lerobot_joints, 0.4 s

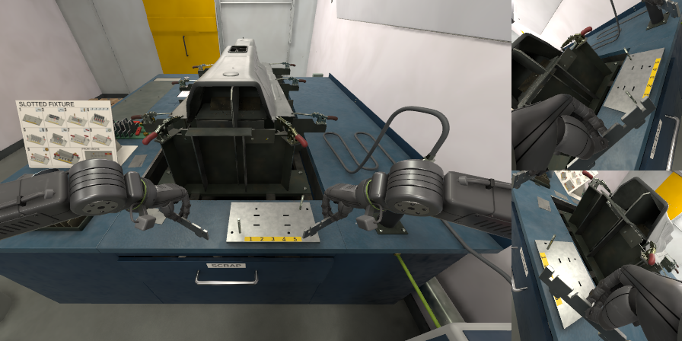R joints 98 72 -97 136 69 -58 41, 428 -186 937, 0 0 -100, 86 50 0, 0, tips 13 33 104, 21 45 106, 6 45 105, -8 36 47, -18 35 43. L joints 95 72 -94 136 69 -60 40, 427 182 938, 0 1 -100, -86 51 1, 0, tips 13 -33 104, 20 -45 105, 6 -44 105, -8 -36 47, -18 -35 43. Torso joints 648. Base. Head 0 40. Camera 139 -2 1328, 76 0 -65, 0 -100 0
{"right_j1.pos": 98.2, "right_j2.pos": 71.8, "right_j3.pos": -97.4, "right_j4.pos": 135.8, "right_j5.pos": 68.9, "right_j6.pos": -58.2, "right_j7.pos": 40.5, "right_grip.pos": 0, "right_thumb_x.pos": 12.7, "right_thumb_y.pos": 33.3, "right_thumb_z.pos": 103.9, "right_index_x.pos": 21.1, "right_index_y.pos": 45.0, "right_index_z.pos": 105.6, "right_middle_x.pos": 6.0, "right_middle_y.pos": 44.7, "right_middle_z.pos": 105.3, "right_ring_x.pos": -8.1, "right_ring_y.pos": 35.7, "right_ring_z.pos": 46.9, "right_little_x.pos": -18.2, "right_little_y.pos": 34.7, "right_little_z.pos": 42.7, "left_j1.pos": 94.8, "left_j2.pos": 71.6, "left_j3.pos": -93.5, "left_j4.pos": 135.8, "left_j5.pos": 69.1, "left_j6.pos": -59.8, "left_j7.pos": 39.9, "left_grip.pos": 0, "left_thumb_x.pos": 12.6, "left_thumb_y.pos": -32.9, "left_thumb_z.pos": 104.2, "left_index_x.pos": 20.1, "left_index_y.pos": -44.9, "left_index_z.pos": 105.0, "left_middle_x.pos": 5.9, "left_middle_y.pos": -44.2, "left_middle_z.pos": 105.4, "left_ring_x.pos": -8.3, "left_ring_y.pos": -36.4, "left_ring_z.pos": 46.9, "left_little_x.pos": -18.3, "left_little_y.pos": -35.5, "left_little_z.pos": 42.9, "t1.pos": 647.8, "forward.pos": 0.0, "left.pos": 0.0, "turn_left.pos": 0.0, "pan.pos": 0.0, "tilt.pos": 40.1}

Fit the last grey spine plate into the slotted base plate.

{"right_j1.pos": 98.3, "right_j2.pos": 71.7, "right_j3.pos": -97.3, "right_j4.pos": 135.9, "right_j5.pos": 68.9, "right_j6.pos": -58.4, "right_j7.pos": 40.7, "right_grip.pos": 0, "right_thumb_x.pos": 14.1, "right_thumb_y.pos": 48.5, "right_thumb_z.pos": 97.4, "right_index_x.pos": 19.0, "right_index_y.pos": 38.1, "right_index_z.pos": 103.0, "right_middle_x.pos": 4.6, "right_middle_y.pos": 36.1, "right_middle_z.pos": 100.6, "right_ring_x.pos": -8.2, "right_ring_y.pos": 35.0, "right_ring_z.pos": 47.5, "right_little_x.pos": -17.9, "right_little_y.pos": 34.7, "right_little_z.pos": 42.7, "left_j1.pos": 94.9, "left_j2.pos": 71.8, "left_j3.pos": -93.5, "left_j4.pos": 135.9, "left_j5.pos": 69.2, "left_j6.pos": -59.8, "left_j7.pos": 39.8, "left_grip.pos": 0, "left_thumb_x.pos": 12.5, "left_thumb_y.pos": -47.3, "left_thumb_z.pos": 98.3, "left_index_x.pos": 19.0, "left_index_y.pos": -41.0, "left_index_z.pos": 103.7, "left_middle_x.pos": 4.5, "left_middle_y.pos": -34.7, "left_middle_z.pos": 99.9, "left_ring_x.pos": -8.4, "left_ring_y.pos": -36.6, "left_ring_z.pos": 46.7, "left_little_x.pos": -18.0, "left_little_y.pos": -35.5, "left_little_z.pos": 43.0, "t1.pos": 648.0, "forward.pos": 8.0, "left.pos": -32.4, "turn_left.pos": 0.4, "pan.pos": 0.1, "tilt.pos": 40.1}
